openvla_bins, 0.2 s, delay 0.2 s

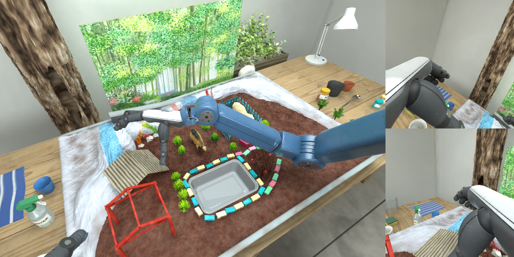R -195 64 741, -56 80 22, -80 -59 9, 136, tips 21 -37 163, 30 170 162, 6 172 162, -18 172 158, -40 167 130. L -280 177 340, -13 -26 96, 97 19 18, 136, tips 21 15 175, 30 -148 177, 6 -149 178, -18 -150 173, -40 -147 146. Camera 763, -3 -72 -70

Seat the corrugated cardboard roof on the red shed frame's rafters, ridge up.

119 135 148 115 151 127 255 128 128 128 128 128 128 128 128 128 128 128 128 128 128 128 128 128 128 128 128 128 255 128 128 128 128 128 128 128 128 128 128 128 128 128 128 128
